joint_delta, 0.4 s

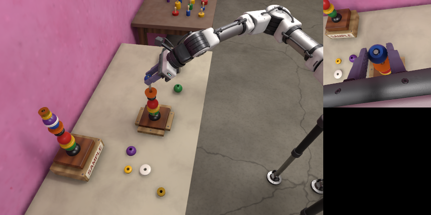R joints 61 94 -82 108 62 -58 -133, 879 -32 1013, 76 12 -64, 15 -99 -1, 34. Torso joints 603. Base. Camera 665 562 1612, 18 -60 -78, -98 -20 -7

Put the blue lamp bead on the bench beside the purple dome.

R487528535485545477484491 B500500500
